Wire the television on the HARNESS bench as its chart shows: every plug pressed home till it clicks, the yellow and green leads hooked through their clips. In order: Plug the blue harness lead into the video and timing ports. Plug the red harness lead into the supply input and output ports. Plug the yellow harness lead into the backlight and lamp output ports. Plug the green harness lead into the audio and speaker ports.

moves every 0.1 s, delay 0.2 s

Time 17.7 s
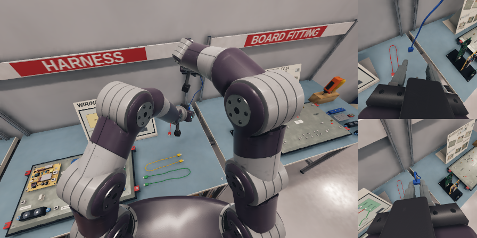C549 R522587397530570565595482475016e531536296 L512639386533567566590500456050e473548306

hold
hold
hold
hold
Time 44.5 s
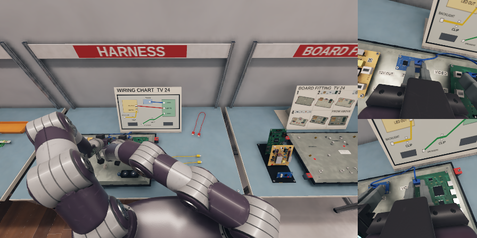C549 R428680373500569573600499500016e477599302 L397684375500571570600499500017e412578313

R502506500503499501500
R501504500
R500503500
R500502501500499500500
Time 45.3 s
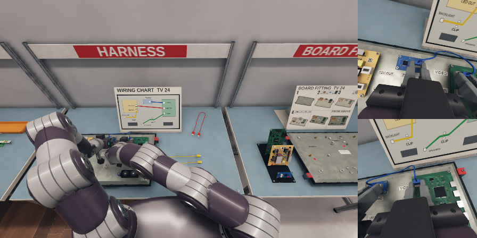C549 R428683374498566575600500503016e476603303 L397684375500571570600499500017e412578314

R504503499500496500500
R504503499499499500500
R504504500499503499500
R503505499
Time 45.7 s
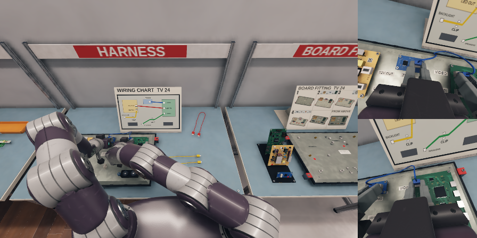C549 R428684374497565576600501504016e476603303 L397684375500571570600499500017e412578314

R503505499499500500500
R503505499499499500500
hold
hold
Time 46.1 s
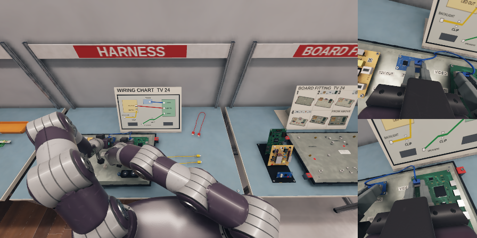C549 R428684374499565576600501501016e476604302 L396684375500571570600499500017e412578314

R503506500 L502505498
R503508500 L502506498
R503509500 L502508498
R503509500
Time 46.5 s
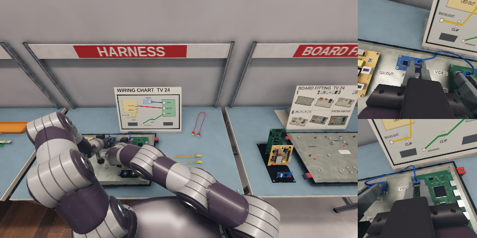C549 R428684374499564577600500502016e476604303 L396684375500571571600500500017e412579314

R503509500 L502508498
hold
R503504500 L502503498
R502503500 L502501498
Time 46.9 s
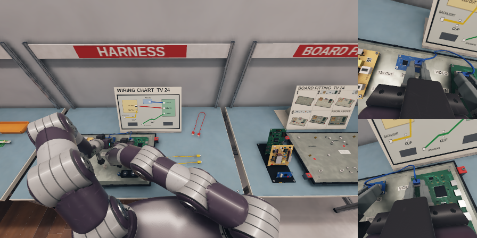C549 R428685374499564577600500501016e476605302 L396685375500571571600499500017e412579314

R502501500 L501499499
R501499500 L501498499
L501497499
hold
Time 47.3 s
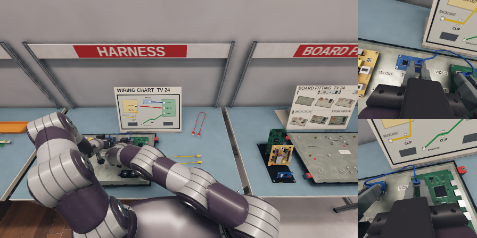C549 R428685373499565576600500501016e476605302 L397685375500572569600499500017e412579314

L501497499500501500500
hold
hold
R502499499
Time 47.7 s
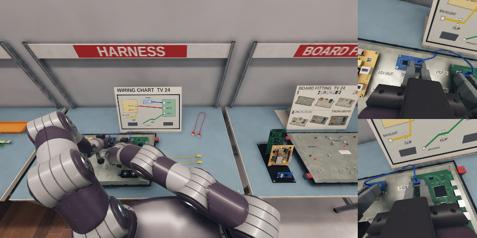C549 R428685373499566575600500501016e476604302 L397685375501573569600499500017e413578314

hold
hold
hold
R501499499500500500510 L501497499501500500510
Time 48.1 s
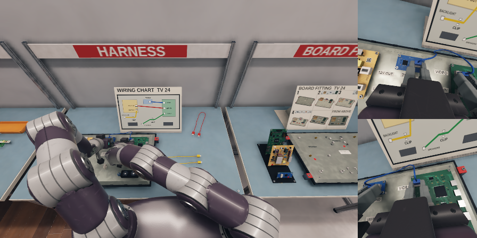C549 R428685373499566575600500501016e476604302 L397685375501573569600499500017e413578313

hold
L501498498
hold
hold
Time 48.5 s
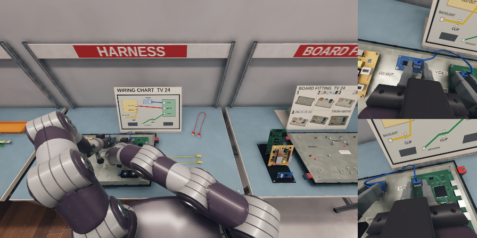C549 R428685373499566575600500501026e476604302 L397684375501572569600499500027e412578313

R501498499 L501499498
R501497498 L501498497
R501495495 L501495495
R502492492 L501492492
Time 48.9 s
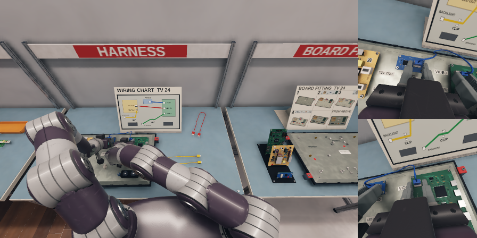C549 R428685373499566575600500501026e476604302 L397684374501572569600499500027e412578313

R502489488 L501488489
R502487485 L502486487
R502485487 L501486489
R503484491 L501489492
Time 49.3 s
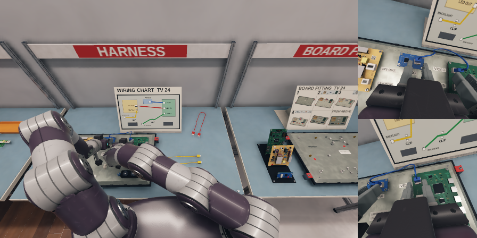C549 R428682370499566575600500502026e476600300 L397681371501572569600499500027e412575311

R509478491 L501486494
R516472488499500500500 L500481492
R531470486498500500500 L502476489501500499500
R546474485497501500503 L503474486502500498503
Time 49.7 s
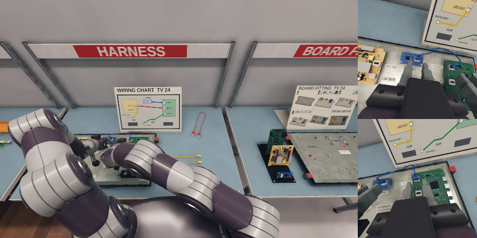C549 R430674365499566575600500502026e477591298 L397675368501572569600499500027e413570308

R557481487496501500500 L507476486503501497500
R562488489495501500508 L510480486503501497505
R563493490494501500500 L513484486503501497500
R564495490495501501506 L516485486503501497506
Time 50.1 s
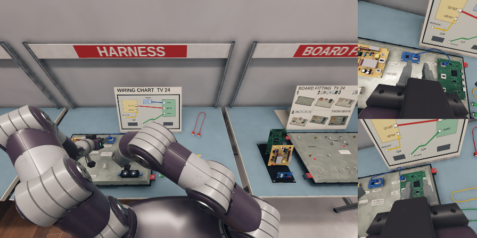C549 R449664360497569572600501502034e484571297 L398665363504570571600496499035e414562302

R564495491495501502500 L519486487504500497500
R564495492495501503506 L521487487504500497506
R564493492495501504500 L524487488504500497500
R563491493496501505503 L528487489505500498503
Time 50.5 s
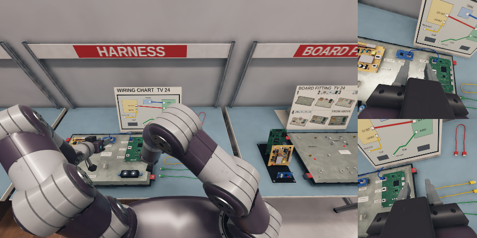C549 R474662356495574567600504502046e498557298 L404659357506566575600492499047e417556297

R562486496497501507500 L534484492506498498500
R560482498498501508500 L541482495507497498500
R558478500499501508500e551478493 L548480499507496499500
R555474502501501507500e547480488 L554479503505496500500
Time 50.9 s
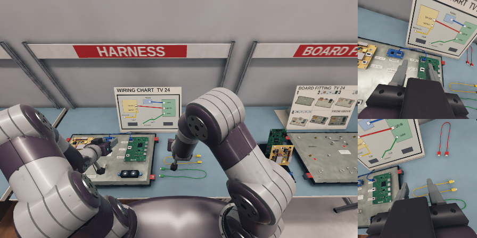C549 R500657353489577563599514501049e516548300 L417653353506560580599489500050e424552293

R554473503503501501500e540483480 L557479505500497502500e546479497
R553475503504500494500e533485474 L557480504494499504500
R549479502503500489500 L549484500488501505500
R544484500503501486500 L540489497485504505500
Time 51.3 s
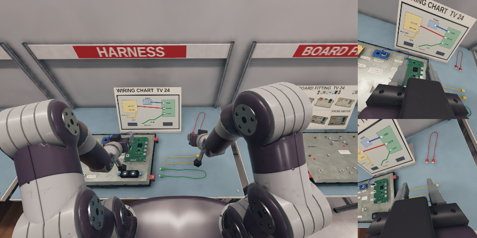C549 R521647354484575564598520502049e535540294 L438646355500558582599491506050e440547291

R534490499502502487500 L528493495486505504500
R523495500501502490500 L517495497489504502500
R512497500 L508497499494502501500
hold
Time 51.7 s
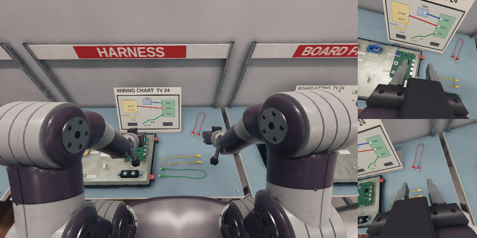C549 R537642354496574567600503502049e542536287 L453642354499572569600499503050e452538283

hold
hold
hold
hold
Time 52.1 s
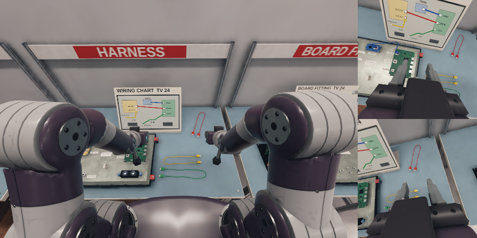C549 R539642354499574567600500501049e543536286 L454641353499574567600500501050e453537282

hold
L499500500
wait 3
R500496500e500498500 L500496499e500495501
R500489500e500490500 L500488499e499488502
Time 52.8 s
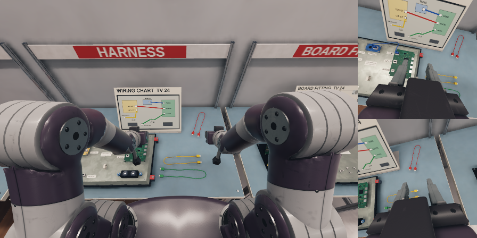C549 R539642354499574567600500501049e543536286 L454641354499574567600500501050e453537282

R500480499e500480501 L500480500e500480502
R500475499e500474502 L500475499e500475502
R500472499e500473499 L500472499e500473499
R500473499e500474497 L500473499e500474498
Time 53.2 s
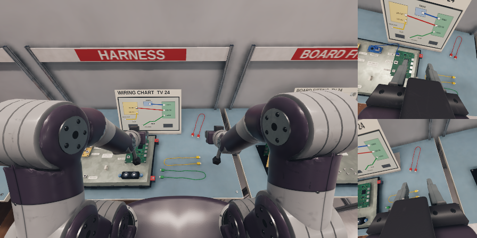C549 R539641354499574567600500501049e543537285 L454641354499574567600500501050e453538282

R500476499e500477500 L500476499e500477501
R500483499e499481504 L500483499e500482504
R500491500e499490504 L500491500e500491503
hold
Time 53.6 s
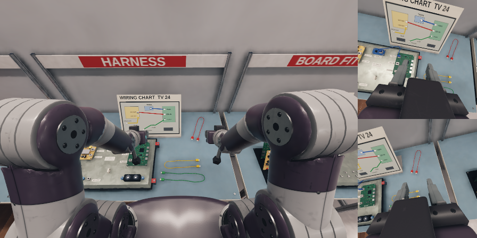C549 R539641354499574567600500501049e543536285 L454640354499574567600500501050e453537282

hold
L500499499
hold
hold
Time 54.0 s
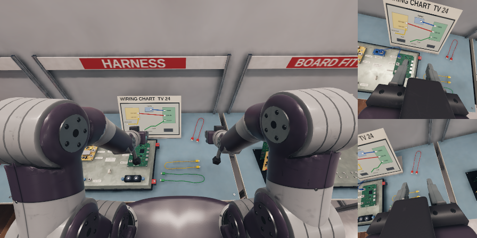C549 R539641354499574567600500501049e543536286 L454641354499574567600500501050e453537283

B507501500
B519504500
B534507499
B546510499
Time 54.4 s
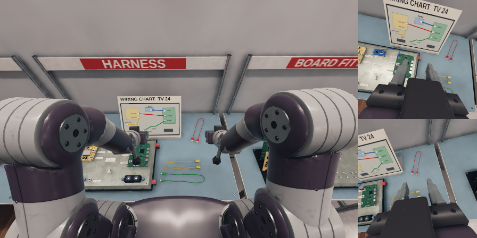C548 R539641355499574567600500501049e543536287 L454640354499574567600500501050e452537284

B554512499
B558513499
B557512499
B552511499
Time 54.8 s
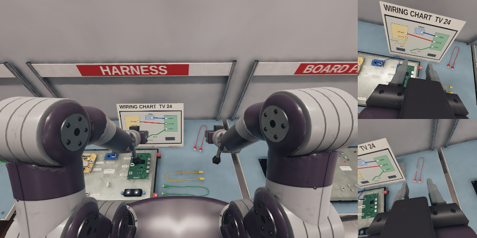C549 R539641354499574567600500501049e544536283 L454641354499575567600500501050e453537280

B541509499
B529506499
B514503500
hold
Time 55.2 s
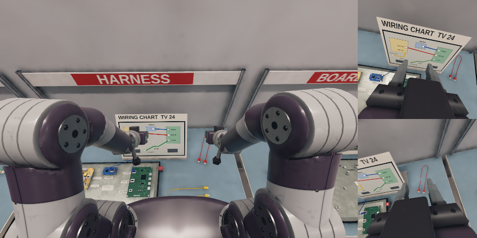C549 R540641353499574567600500501049e544535282 L454641353499575567600500501050e453536279

hold
hold
hold
hold
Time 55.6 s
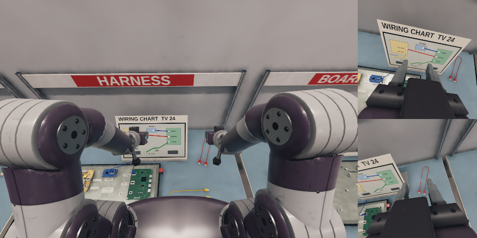C549 R539641354499574567600500501049e543535286 L454640353499574567600500501050e452536283

hold
hold
hold
R501506498498502500500 L500500498502500501500
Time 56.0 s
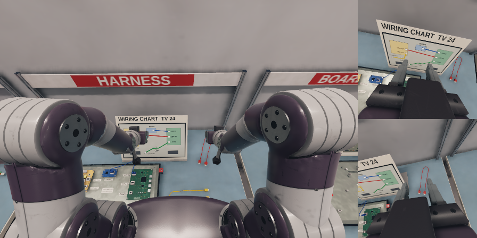C549 R539641354499574567600500501049e543535285 L454641354499575567600500501050e453537282

R502515499496504500500 L500502499503500501500
R507527499492507500500 L501504500505499502500
R514538497487509500500 L503504501506499503500
R519549494480510503500 L503505499504498504500
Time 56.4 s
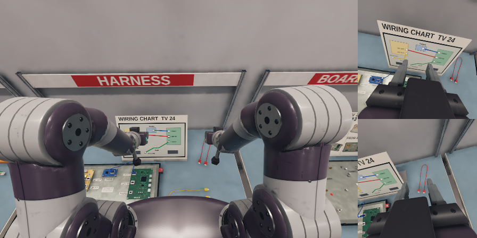C549 R540645354502577564600500497049e542537290 L454642354498572569600501502050e453537284

R519556492473509506500 L503506498501498504500
R507557494468507508500 L502512497497498502500
R491555498467504509500 L501517498494498501500
R477553503468504508500 L499522499494499499500
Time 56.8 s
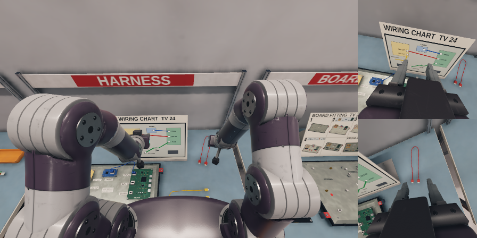C549 R547667352504594535599502483049e544546306 L455644353492569572600506504050e455539287

R470550505470505506500 L498524499496501497500
R471545505476506504500 L498521499498502496500
R477538503482507502500 L499516498500503496500
R486530501490505501500 L500511497501503497500
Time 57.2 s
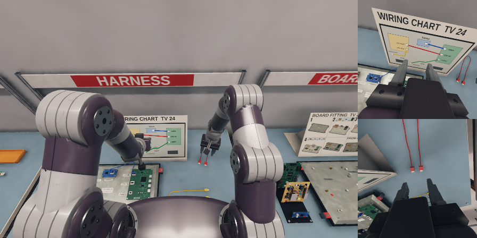C549 R538689353495599490597503475049e543565328 L455654353494575566600504504050e456543294

R494523500496502501500 L501506498501502498500
R498515500
R500508500 L501500499500500499500
R500505500
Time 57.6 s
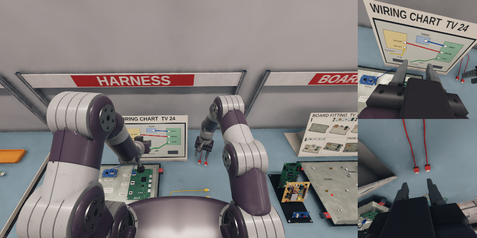C549 R533702354493597476595500469049e540582337 L455658353499574567600501501050e455548299

R500504499
R500502499
R500501499
hold
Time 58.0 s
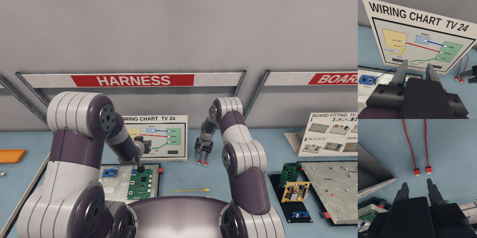C549 R533704354492597477595500469049e539585338 L455658353499574567600500501050e454548299

hold
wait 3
R500503499500500500495
R500509499500500500482
R500517499
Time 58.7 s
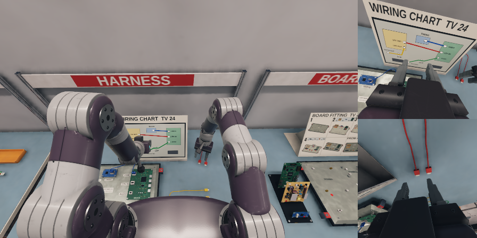C549 R533705354492597477595500469049e539585338 L455658353499574567600500501050e454548299

R501522499500499500500
R501523498
R501520498
R500515498
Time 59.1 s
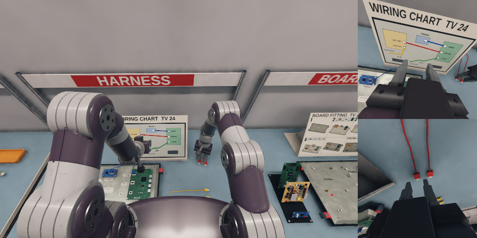C549 R533711354492597476595500469031e539591340 L455658353499574567600500501050e454548299

R500510498
R500506498
R500504499
hold
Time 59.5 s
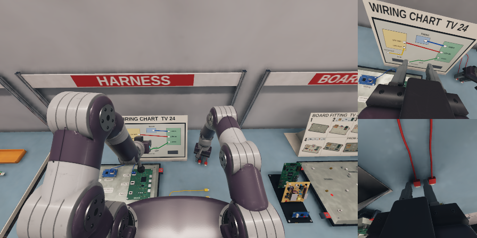C549 R533718353492597476595500470031e539598341 L455658353499574567600500501050e454548299

hold
R500499499501500500468
R500499499
hold
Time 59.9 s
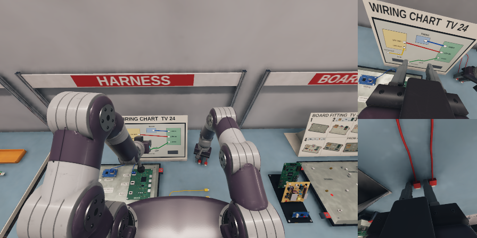C549 R533720353492597476595500470031e539599341 L455658353499574567600500501050e454548299

hold
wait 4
R499498496500502500500
R497497492500504500500
R494496486500507500500
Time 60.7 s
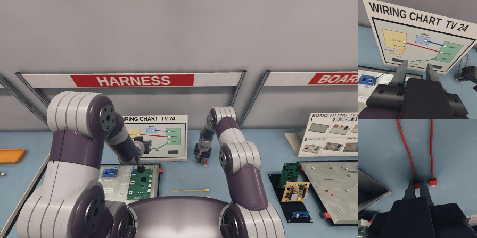C549 R533719353492597477595500469016e539599341 L455658353499574567600500501050e454548299

R491495482500510500500
R486495477500513500500
R482496475500515500500
R479498474499517500500
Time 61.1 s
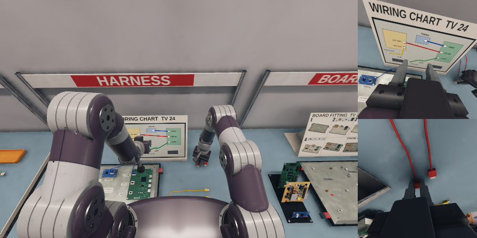C549 R530718347490597479591500458016e538596340 L455658353499574567600500501050e454548299

R478499475499517501500
R478500475500517501500
R479500476500516501500
R481501480500513501500
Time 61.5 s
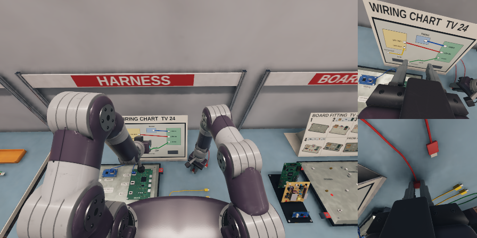C549 R521717337485597481578500437016e532593337 L455659353499574567600500501050e454548299

R483502485500511501500
R485503490500509500500
R487503492500507500500
R490502494500505501500
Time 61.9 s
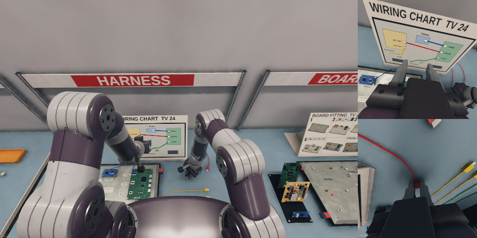C549 R513718330482597484565500424016e526593332 L455658353499574567600500501050e455548300

R494501496500503501521
R498500498500502500500
hold
R500499499
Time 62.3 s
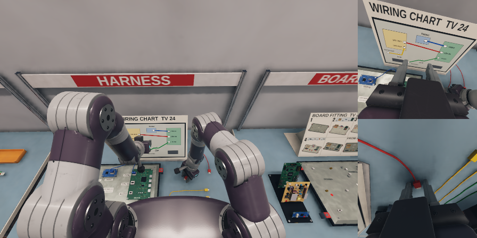C549 R509720328481597486560500420037e523594329 L455658353499574567600500501050e455548299

hold
hold
R500499499500500500505
R500495499
